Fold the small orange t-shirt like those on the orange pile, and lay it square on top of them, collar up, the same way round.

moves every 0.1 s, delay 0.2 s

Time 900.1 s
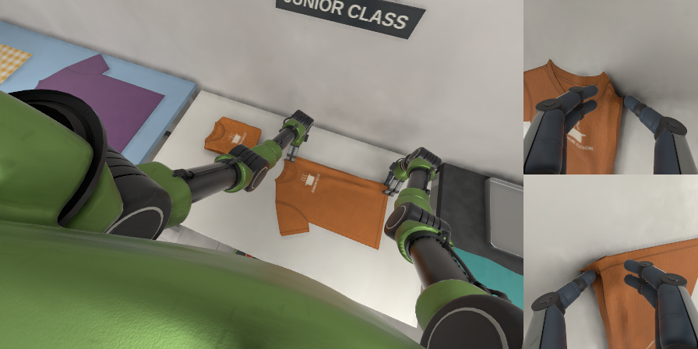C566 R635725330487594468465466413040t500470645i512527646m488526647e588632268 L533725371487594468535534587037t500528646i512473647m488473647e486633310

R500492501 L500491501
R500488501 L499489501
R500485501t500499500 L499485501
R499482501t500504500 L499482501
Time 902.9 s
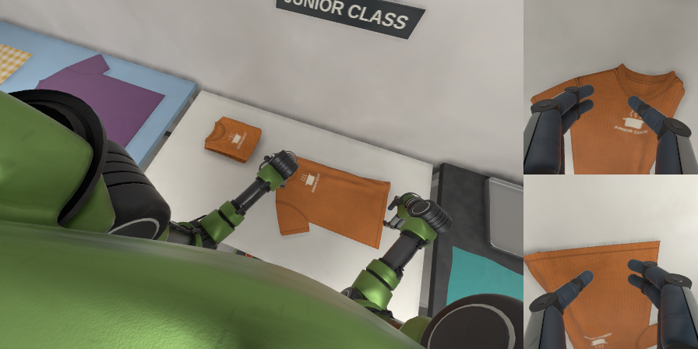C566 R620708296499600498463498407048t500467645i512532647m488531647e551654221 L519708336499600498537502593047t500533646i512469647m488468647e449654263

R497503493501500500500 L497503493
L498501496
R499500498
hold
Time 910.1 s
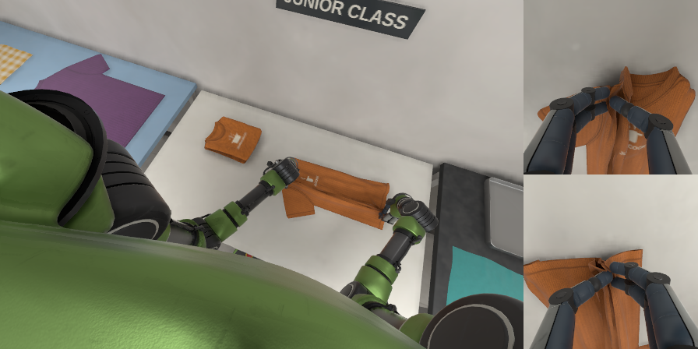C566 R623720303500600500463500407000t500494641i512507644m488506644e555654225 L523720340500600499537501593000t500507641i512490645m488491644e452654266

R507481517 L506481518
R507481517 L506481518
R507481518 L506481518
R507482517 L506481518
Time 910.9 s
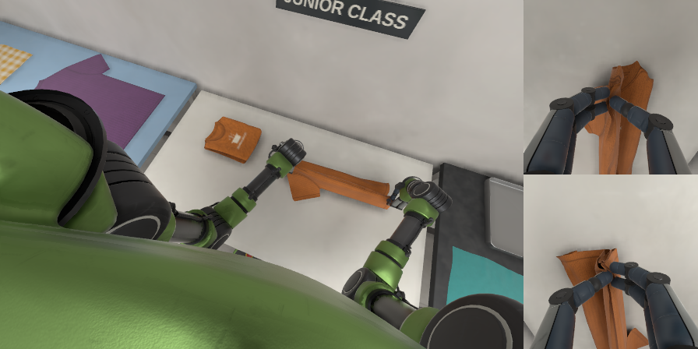C566 R627708314500600500463500407000t500494641i512507644m488506644e562653233 L527708351500600499537501593000t500507641i512490645m488491644e459653273

R506480517 L506481517
R507480516501500499500 L506481517
R506480516 L506480516501500500500
R506480516 L506480517501500499500
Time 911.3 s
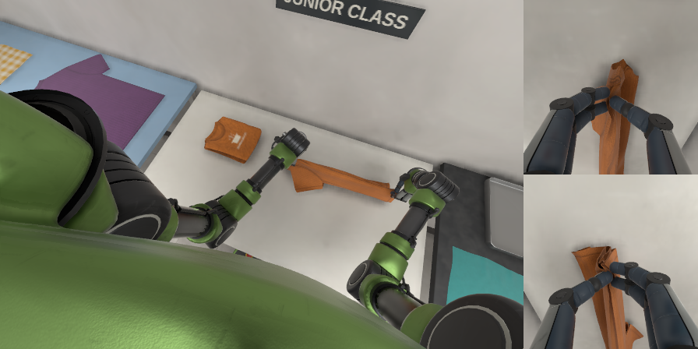C566 R630702318500600500463500407000t500494641i512507644m488506644e566651236 L530702356500600500537500593000t500507641i512490645m488491644e463652276

R506480516501500499500 L506480516502500499500
R506480516502500499500 L506480517
R506480516 L505481517502500499500
R505481515502500499500 L505482516
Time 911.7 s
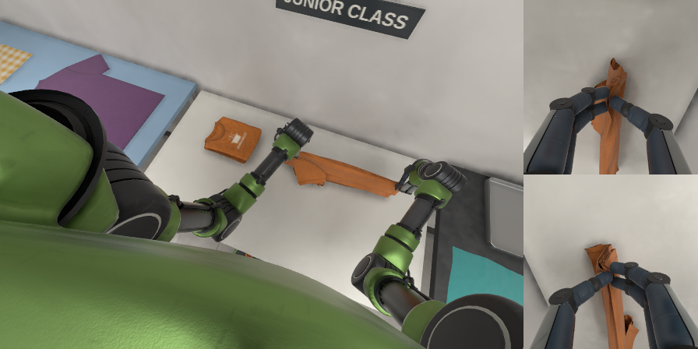C566 R633696323501600501463501407000t500494641i512507644m488506644e569650240 L532696361501600501537499593000t500507641i512490645m488491644e467650280

R505482513 L504484514502500499500
R504485511502500499500 L504486512
R504487509 L503487510
R503489508 L503489508501500500500
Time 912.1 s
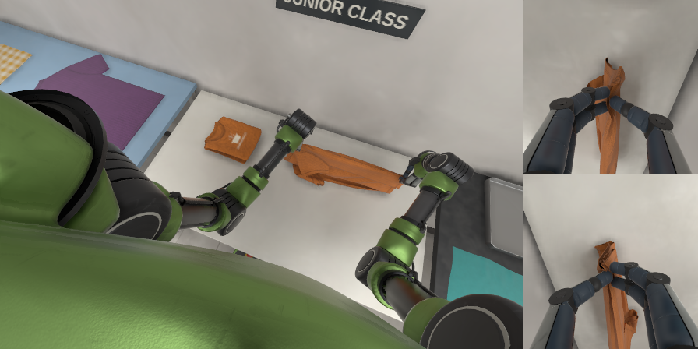C566 R634691328501600503463503407000t500494641i512507644m488506644e572649244 L534691366501600503537497593000t500507641i512490645m488491644e470649284

R502491506 L502491506
R501493504501500500500 L501493505501500500500
R500495502
L499497501
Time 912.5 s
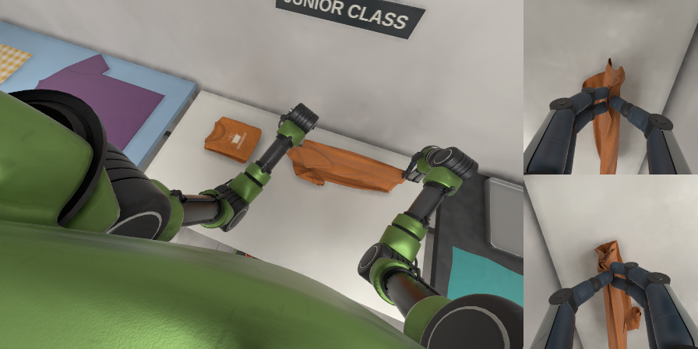C566 R636687331502600504463504407000t500494641i512507644m488506644e574648246 L536687369502600504537496593000t500507641i512490645m488491644e471648287

hold
hold
hold
hold
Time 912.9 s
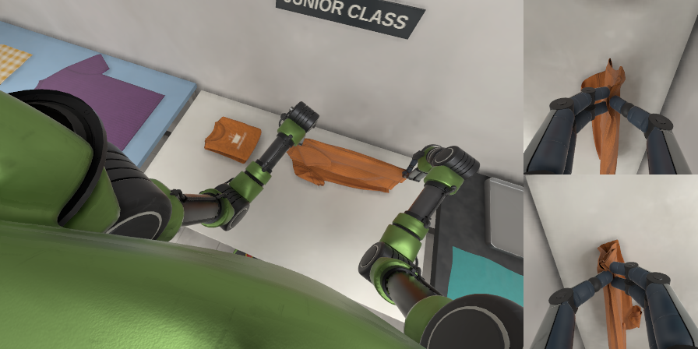C566 R636687331502600505463505407000t500494641i512507644m488506644e574647247 L536687370502600504537495593000t500507641i512490645m488491644e472648287

hold
hold
hold
hold
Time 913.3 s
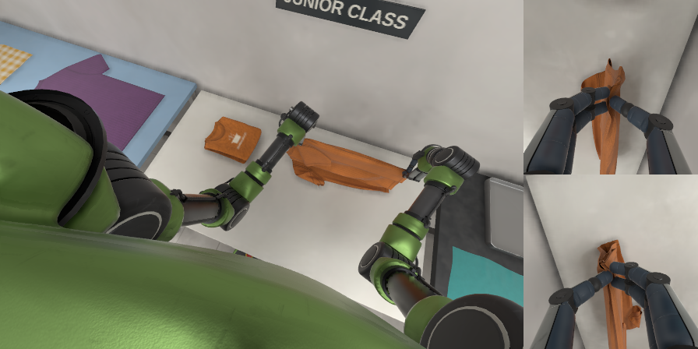C566 R636687331502600505463505407000t500494641i512507644m488506644e574647247 L536687370502600504537495593000t500507641i512490645m488491644e472648287

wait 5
L499500499
R499500499 L499501499501500499500
R499501499501500499500 L499502498502500499500
R499503499502500499500 L498503498
R499505498503500499500 L498504497503500499500
R499506498504501498500 L498506497504500499500
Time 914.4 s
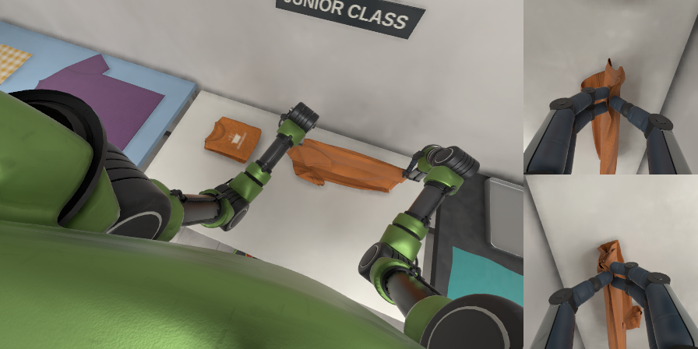C566 R636687331502600505463505407000t500494641i512507644m488506644e574647246 L536687370502600505537495593000t500507641i512490645m488491644e472648287

R498508497505501498500 L498508496505500498500
R498509496505500498500 L497509495505500498500
R498511495506500498500 L496511494505500497500
R498512495506500497500 L496512494506500497500
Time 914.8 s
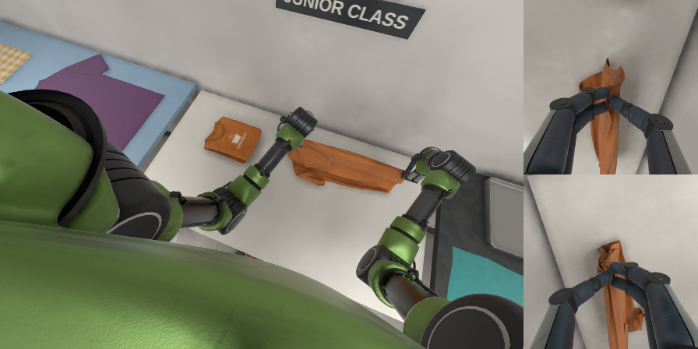C566 R636689331504600509463509408000t500494641i512507644m488506644e572648244 L536689369503600509537491592000t500507641i512490645m488491644e470649284

R497514494507500497500 L496514493507500497500
R496514493507500497500 L496514492507500497500
R495515491507500497500 L496515491507500498500
R495514490507500497500 L496515491506500497500
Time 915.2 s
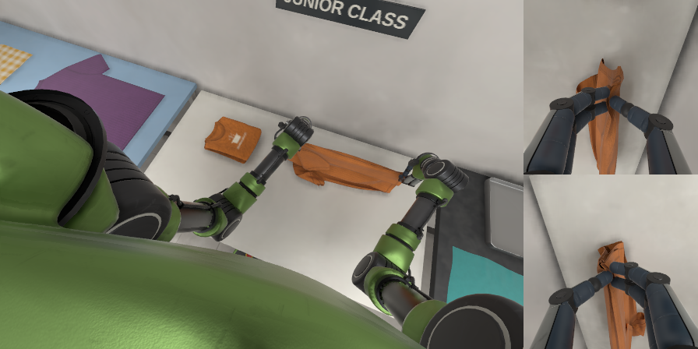C566 R635693330506599515463516408000t500494641i512507644m488506644e569650240 L535693368506599515537484592000t500507641i512490644m488491644e466651280

R495514490506500497500 L495515490506500498500
R496514489506500498500 L495515490506500497500
R496514489506500498500 L495514489506500498500
R495515488505500498500 L495514489506500498500
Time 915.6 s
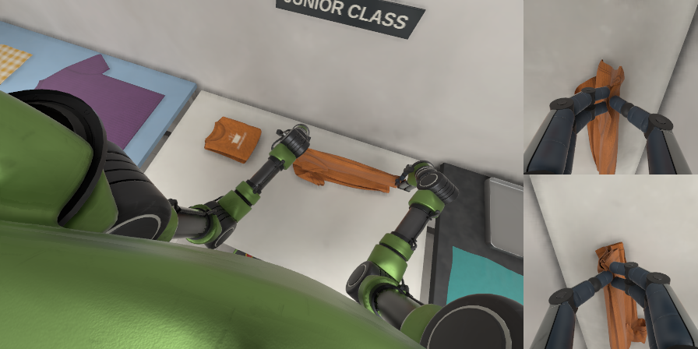C566 R634698328509597522464524410000t500494641i512507644m488506644e565652235 L534698365509597522536477590000t500507641i512491644m488491644e462652275

R495514489505500498500 L495514489506500498500t500479488
R495514489505500498500 L495515489505500498500
R496514490505500498500 L495515490505500498500
R495515490505500498500 L495515490505500498500
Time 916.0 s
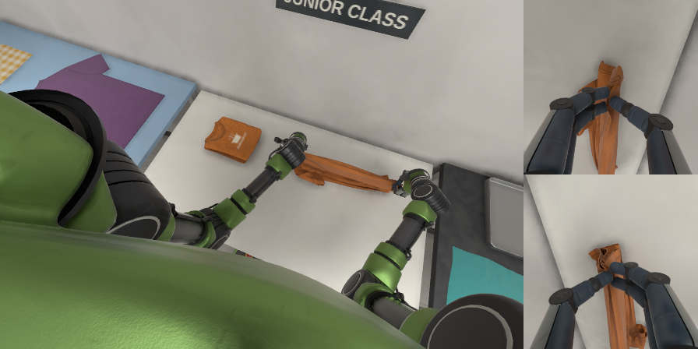C566 R633703324511595528465530411000t500494641i512507644m488506644e561653230 L533703362511595528536470588000t500507641i512491644m488491644e458653271

R495514490505500498500 L495515490505500498500
R495514489505500498500 L495514489505500498500i500520491
R496513489505501498500 L495514489504500498500
R496513488504501498500 L495513489504500498500m500518491
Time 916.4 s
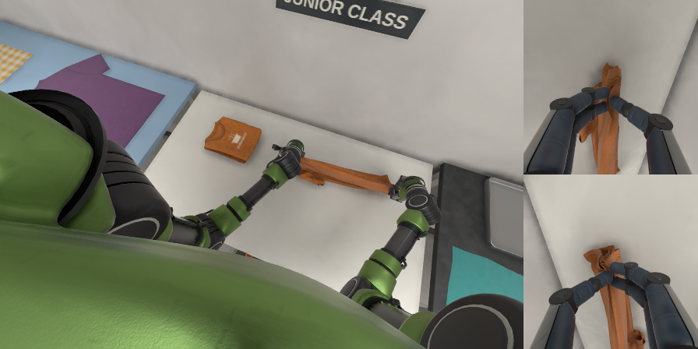C566 R631708323513594533466535413000t500494641i512507644m488506644e558653228 L531708361513594533535465587000t500507641i512491644m488491644e455654268

R495513488 L494513489
R495512488502500499500 L494513488502500499500
R495512488 L495512488
R494511487 L495511487
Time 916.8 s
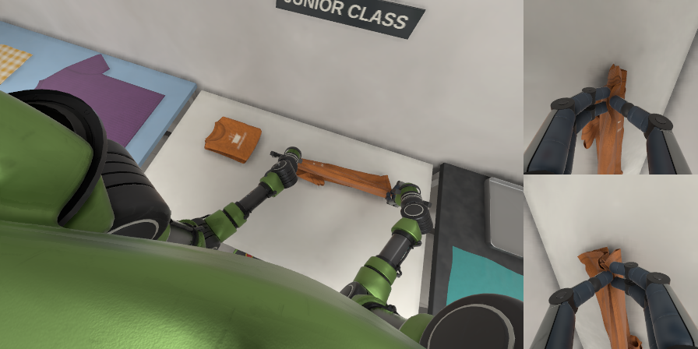C566 R630712320515592537466540415000t500494641i512507644m488506644e555654225 L529712357515592537534460585000t500507642i512491645m488491644e451654265

R494511487 L494511487
R494510486 L494510487
R494510486 L493510486
R494509486 L493510486
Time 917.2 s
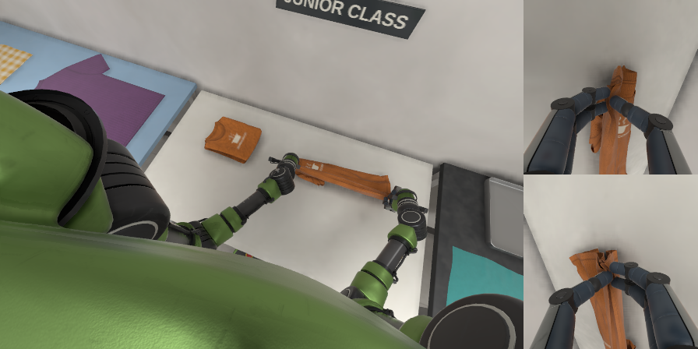C566 R628716316515591538466541415000t500494641i512507644m488506644e552654222 L528716354515591538534459585000t500507642i512491645m488491644e449654263

R494509486 L493510485
R494509485 L494509485
R494508485 L494508485
R494507485 L493507485
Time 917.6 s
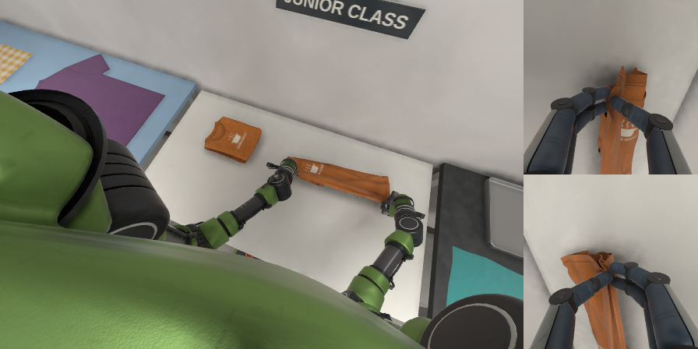C566 R627719312515591538466541415000t500494641i512507644m488506644e550654220 L526719349515591538534459585000t500507642i512491645m488491644e447654261

R494507485499500500500 L493507485
R493507484 L493506485
R494506484 L493507484499500500500
R494506484499500500500 L493506484
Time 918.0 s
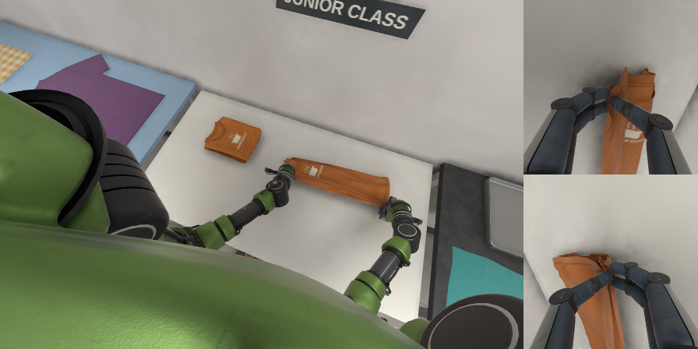C566 R625722308515591538466541415000t500494641i512507644m488506644e547654218 L524722345515591538534459585000t500507642i512491645m488491644e444654259

R494505485 L494505485499500500500
R493505486499500501500 L494505486499500501500
R494503487499500501500 L494504487498500501500
R495503488498500501500 L495504488
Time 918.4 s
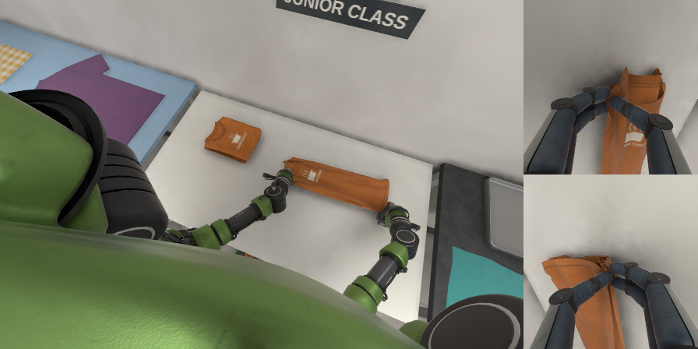C566 R623724303515592537466540415000t500494641i512507644m488506644e545653216 L523724340515592537534460585000t500507642i512491645m488491644e441653257

R496502489 L495503489
R496502490 L496502490499500500500
R497502492 L496501492
R497501493499500500500 L497501493
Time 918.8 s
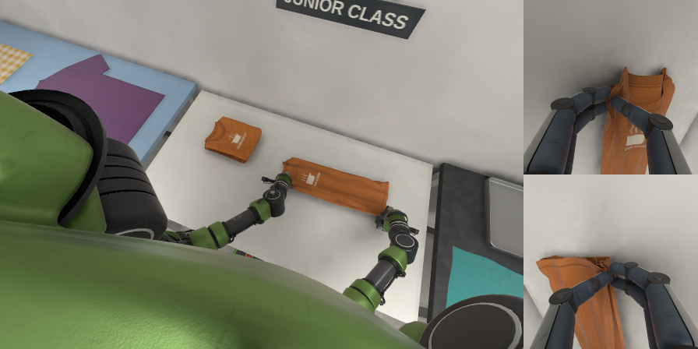C566 R622726299514593535466538414000t500494641i512507644m488506644e542653215 L521726336514592535534462586000t500507642i512491645m488491644e439653256

L497501495
R498500496
L499500498
hold
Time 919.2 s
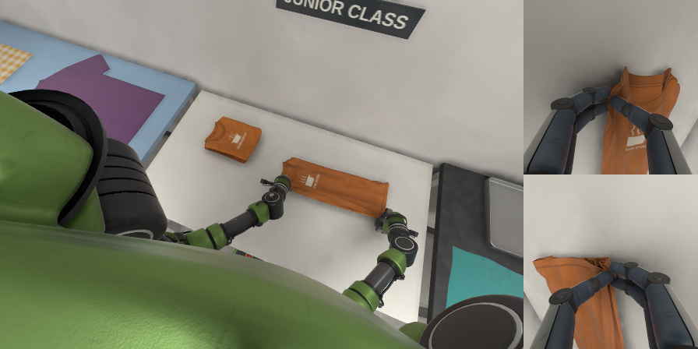C566 R621726297514593534466537414000t500494641i512507644m488506644e541653214 L520726334514593535534462586000t500507642i512491645m488491644e437653256

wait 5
R499499498 L499499499
R499498497t500515492i500487494m500487494 L499498498t500483490i500516492m500514493
R498498496t500503499i500498499m500498499 Lt500496498i500505497m500504498
R498498495t500490504i500508503m500509503 L498498497t500508503i500494501m500494502
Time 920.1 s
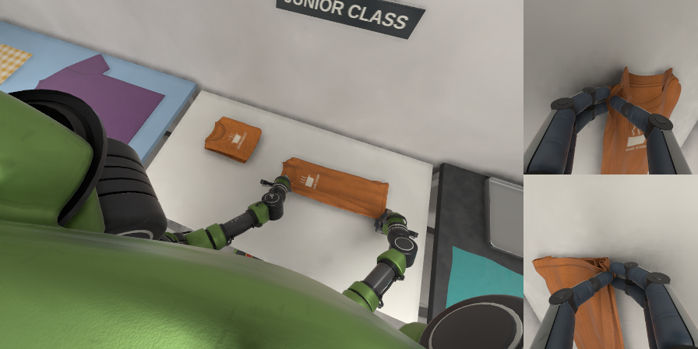C566 R621726296514593534466537414000t500494641i512507644m488506644e541653214 L520726334514593535534463586000t500507642i512491645m488491644e437653256

R498498495t500484505i500513503m500514503 L498498497t500515504i500488502m500488502
R498498495 Lt500514504i500490502
Rt500488502i500511501m500512501 L499498498t500513502i500489501m500489501
R499498498t500494500m500506500 L499498499t500506500i500494500m500494500
